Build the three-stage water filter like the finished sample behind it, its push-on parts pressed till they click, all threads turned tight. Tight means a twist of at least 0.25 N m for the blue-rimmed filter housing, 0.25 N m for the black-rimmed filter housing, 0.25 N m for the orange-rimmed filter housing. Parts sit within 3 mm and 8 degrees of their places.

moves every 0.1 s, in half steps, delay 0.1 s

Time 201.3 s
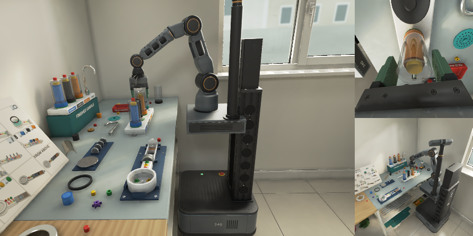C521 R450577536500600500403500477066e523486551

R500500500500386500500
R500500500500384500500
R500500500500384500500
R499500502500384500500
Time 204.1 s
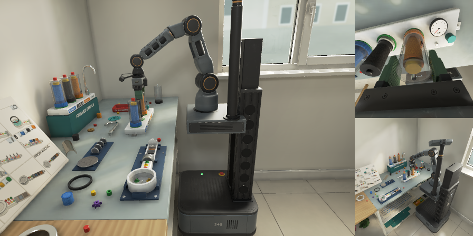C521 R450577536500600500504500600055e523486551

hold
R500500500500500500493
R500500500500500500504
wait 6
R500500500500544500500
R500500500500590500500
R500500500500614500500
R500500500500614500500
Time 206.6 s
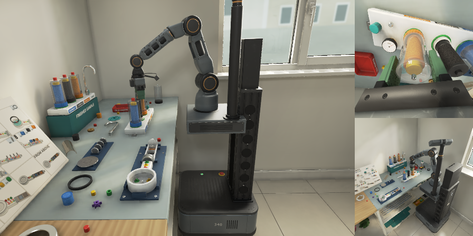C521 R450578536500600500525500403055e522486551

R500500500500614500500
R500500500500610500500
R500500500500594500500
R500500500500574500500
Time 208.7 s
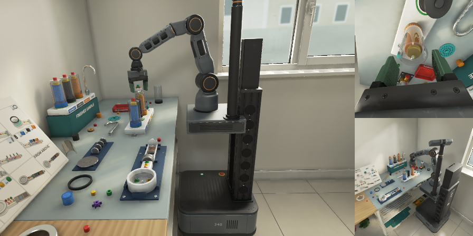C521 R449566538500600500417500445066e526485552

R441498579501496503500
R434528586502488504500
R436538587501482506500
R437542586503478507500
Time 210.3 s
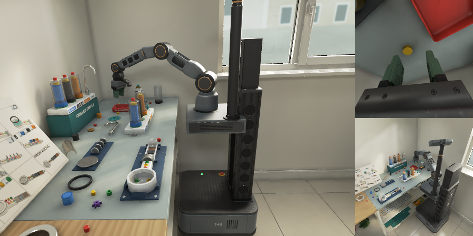C521 R399593606488599504464500407046e483517577

R476542530
R489524514
hold
hold
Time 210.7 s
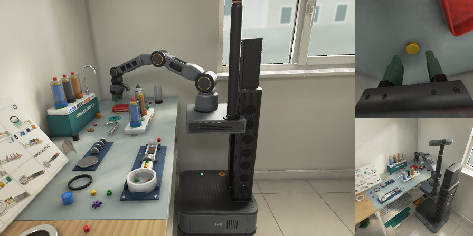C521 R394600611487599505466500406046e478528581

hold
R500514500
R501524503
R501534503499502502500
R498532503
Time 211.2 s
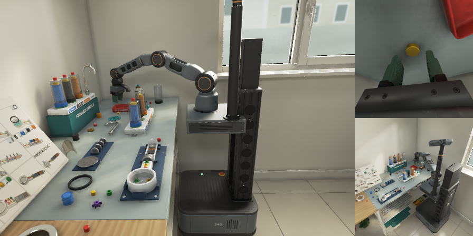C521 R395602612487599505466500406046e477529581

R497528501500500500500
R496520500
R498512499
hold
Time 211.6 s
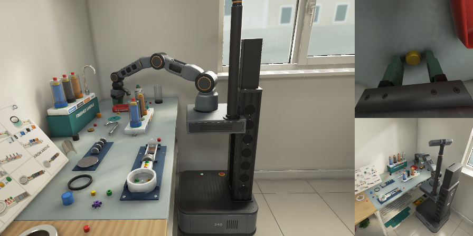C521 R394608612487599505465500406046e476532582

hold
R500500500500500500470
hold
hold
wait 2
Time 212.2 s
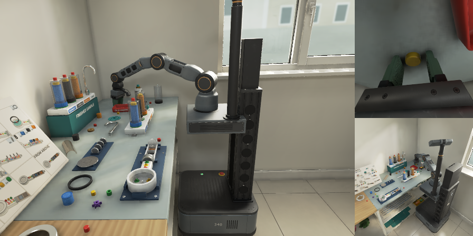C521 R394609612487599505465500406041e476532582

hold
hold
hold
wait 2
R504476493
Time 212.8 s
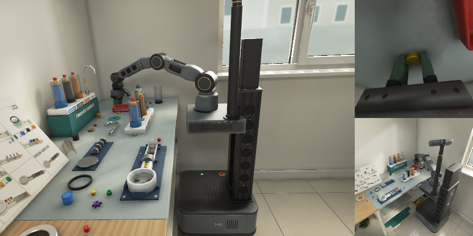C521 R394609612487599505465500406027e476532582

R512452481500498500500
R524430454500494500500
R539430430500490500500
R549434410500486500500
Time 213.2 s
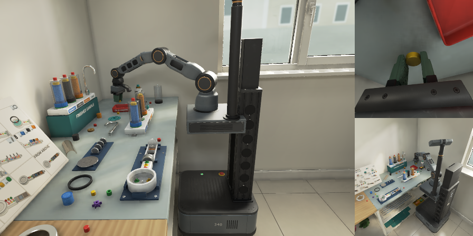C521 R397599606486599505468500405027e479524579

R555444400498484499500
R559450395498482499500
R559450395498482499500
R559450395501480498500
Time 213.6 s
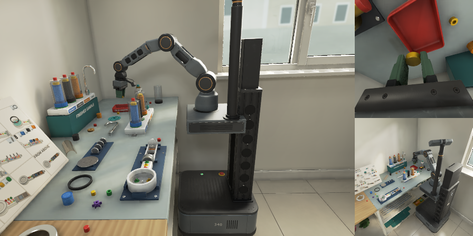C521 R409587585485599503479500402027e491506569

R557450394499480497500
R557450394498478499500
R559450395498478499500
R560450393500476500500
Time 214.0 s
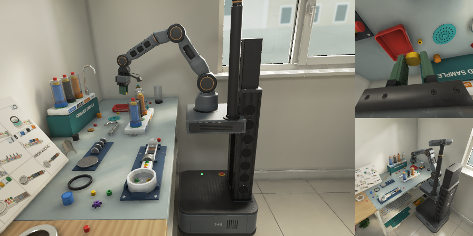C521 R421577564485599501494500400027e504494559

R560450393500474500500
R557452394498472499500
R558456392499470497500
R559462391499470497500
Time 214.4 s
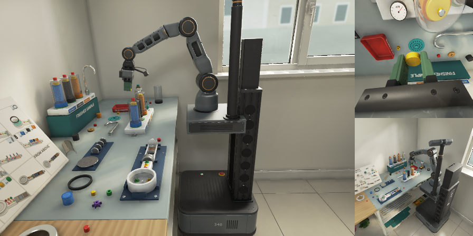C521 R433566542485599498512500401027e518488553

R561472392498470499500
R554496402498470499500
R546516415500474500500
R531528439500482500500
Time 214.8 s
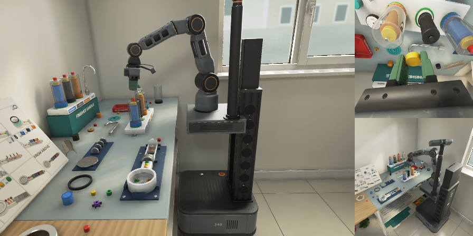C521 R445563521487599496533500406027e526485550

R521526459498488499500
R510516480498494499500
hold
R500502500
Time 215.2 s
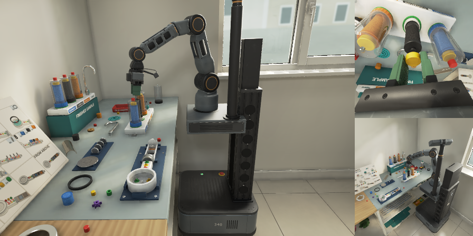C521 R448567514487599494540500408027e527485548

hold
hold
R497504501
R497508501
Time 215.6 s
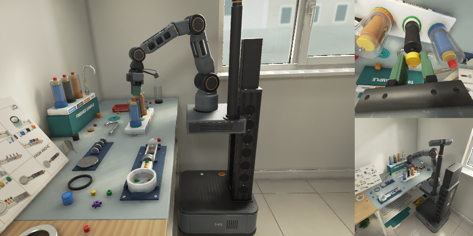C521 R448568514487599494540500408027e527485548

R498516499
R500522500
R500522500
R500516500
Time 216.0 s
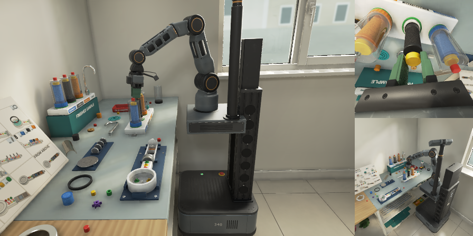C521 R448571514487599494540500408027e525486548

R500514500
R500512500
R500508500
hold
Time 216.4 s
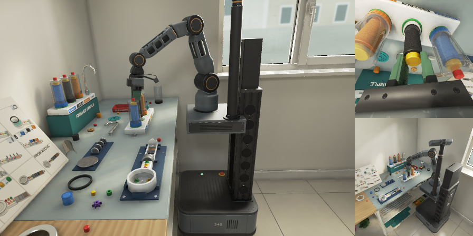C521 R448574514487599494540500408027e524486547

hold
R500500500
hold
hold
hold
R500500500500500500514
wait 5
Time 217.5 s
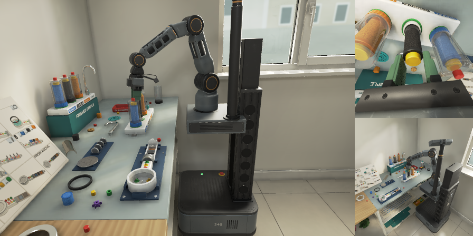C521 R448574514487599494540500408040e524486547

R500490504500500500538
R503468514500502500500
R508450536500508500500
R520446574501518498500
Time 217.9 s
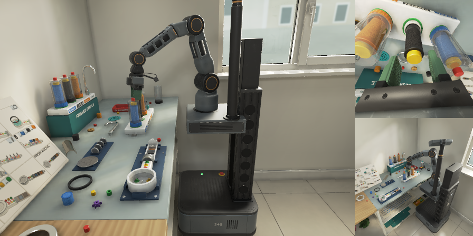C521 R448571515487599494539500408059e525486548

R529460608502526497500
R535480628501532494500
R537500634501538494500
R537508634501542494500
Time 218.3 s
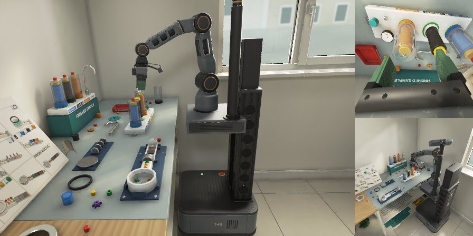C521 R454563534488599497524500403079e537483554

R537510634503544492500
R537512637503546492500
R537514637501546491500
R538512635500548493500
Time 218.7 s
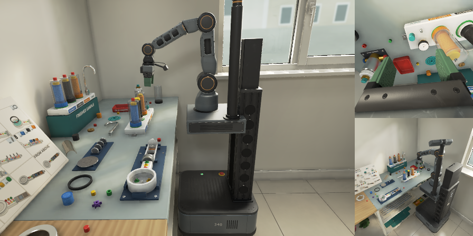C521 R461565562493600500493499400079e543483556

R538512635500548493500
R538514635500548493500
R536518631500546493500
R531528616500540496500
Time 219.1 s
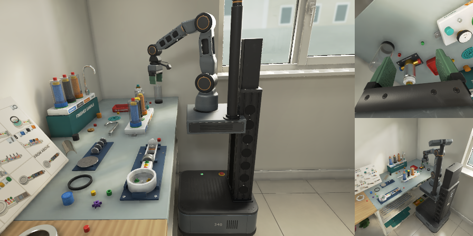C521 R469567589498600500460499408079e541483557

R524536593501532498500
R517536567501522498500
R510530541501514498500
R504516519
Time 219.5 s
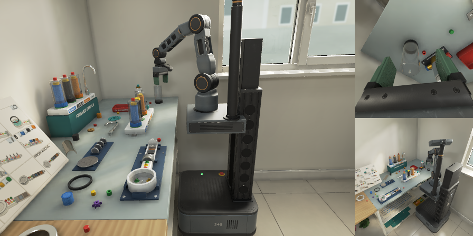C521 R475573609500600499440499420079e535484563

hold
R500500500
hold
hold
R502494501
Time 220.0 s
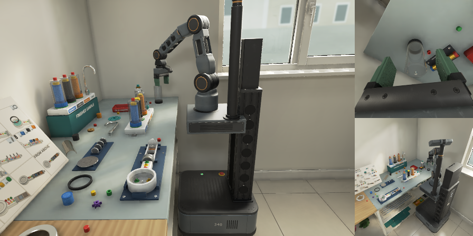C521 R475575611500600500438500422079e533484565

R502490501
R502490501
R500496500
hold
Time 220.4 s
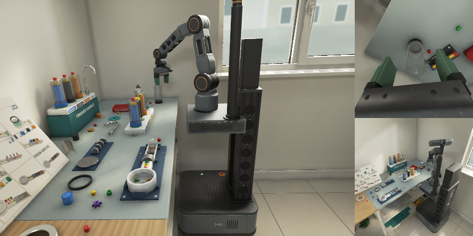C521 R475574611500600500438500422079e534484564

hold
R492510509
R484520518
R475532525
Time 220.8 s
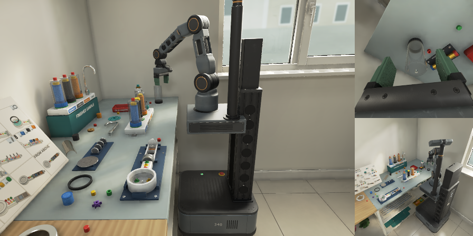C521 R474575612500600500438500422079e533484565

R472538525
R471540524
R475536522
R480528516
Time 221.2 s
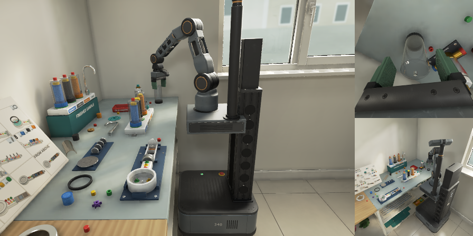C521 R469583617500600500438500422079e525487572

R486520510
R491510506
hold
hold
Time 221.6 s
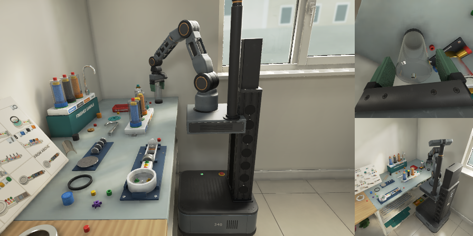C521 R466586619500600500438500422079e521489575

R501500498500502500467
R500500500
R500500500500500500500
hold
hold
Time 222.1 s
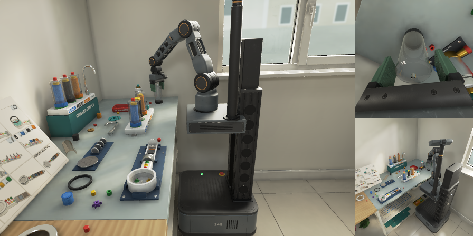C521 R466586619500600500437500422071e521489575

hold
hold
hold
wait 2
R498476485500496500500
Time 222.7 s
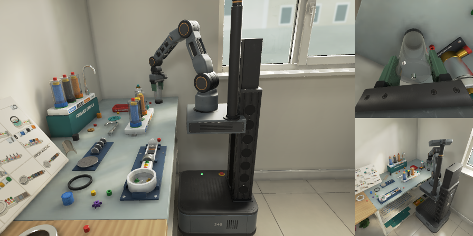C521 R466586619500600500437500422055e521489575

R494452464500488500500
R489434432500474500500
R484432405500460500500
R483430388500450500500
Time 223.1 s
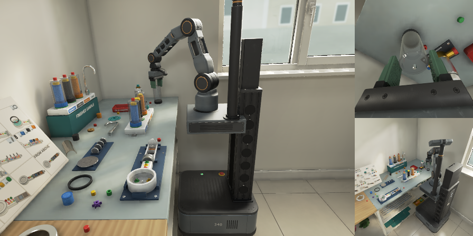C521 R465578612500600500445500417056e525487570

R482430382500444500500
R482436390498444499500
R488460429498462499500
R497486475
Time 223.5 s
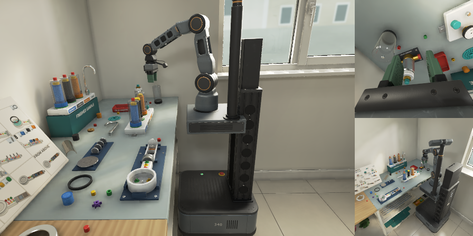C521 R461564589500600501479501402046e535484560

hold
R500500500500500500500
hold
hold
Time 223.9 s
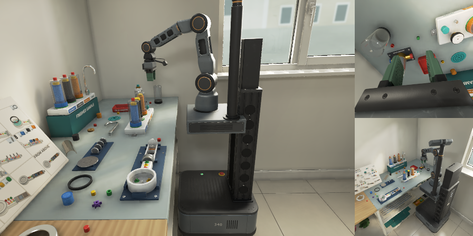C521 R461562586500600501486501401046e536484559

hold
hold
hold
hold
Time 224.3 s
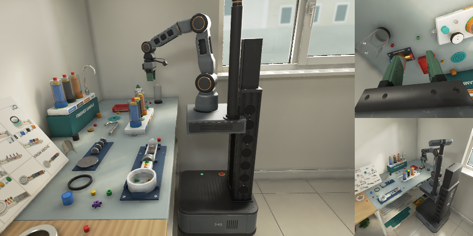C521 R461562586500600501486501401046e536484559

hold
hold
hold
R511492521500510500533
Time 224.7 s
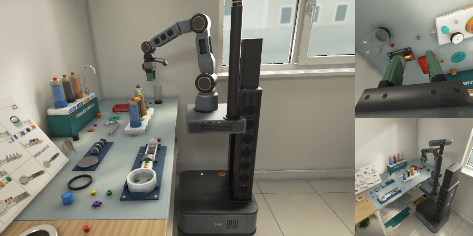C521 R461562586500600501486501401046e536484559

R522488540500522500500
R531492552500530500500
R530504554500534500500
R529520556500536500500
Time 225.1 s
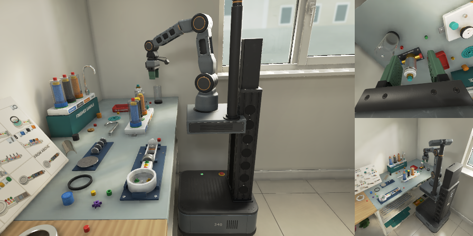C521 R466561594500600501470501405056e538483559

R530534554500536500500
R532544555500534500500
R530548554500534500500
R524542545500526500500
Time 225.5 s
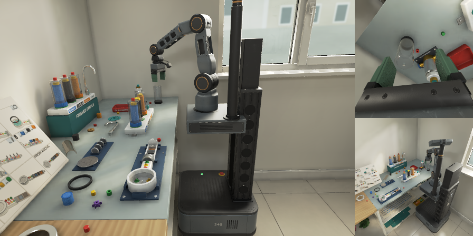C521 R472568605500600500447500415079e536484561

R518534532500516500500
R511518516500508500500
hold
hold
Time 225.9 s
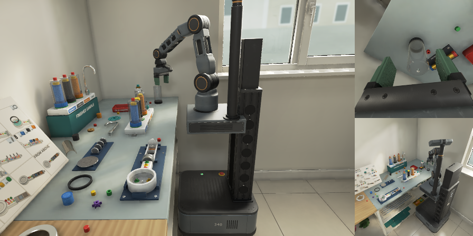C521 R475574611500600499438499422079e534484565

hold
hold
R490510505
R479520511
R472532518
